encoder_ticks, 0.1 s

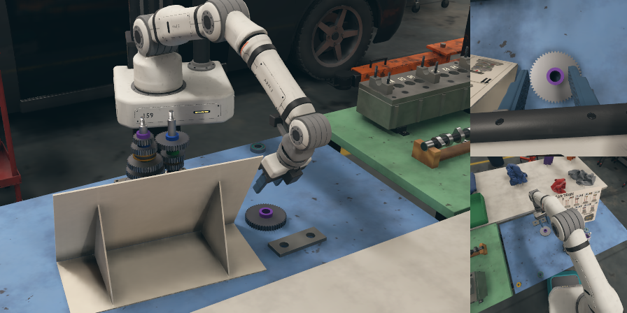R joints -21 64 56 -3 94 -5, 619 203 110, -49 -26 -83, -45 89 -1, 48. Torso joints 493. Base. Camera 1887 -135 902, -86 18 -48, 19 98 2
1806,2774,2681,2008,3117,1994,48,493,0,0,2048

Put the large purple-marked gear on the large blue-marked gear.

1801,2811,2649,2016,3095,1996,48,493,0,0,2048
